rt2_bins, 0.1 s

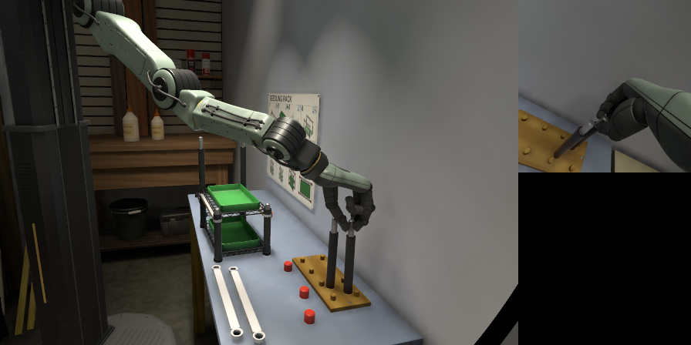R 806 -279 190, 20 6 -98, 94 27 21, 3, tips 19 45 148, 30 68 150, 8 66 149, -13 49 71. Base. Camera 666 -1016 476, -10 97 -23, 99 10 2

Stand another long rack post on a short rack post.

0 128 128 134 128 128 128 255 128 128 128 128 128 128 128 128 128 128 128 127 128 128 128
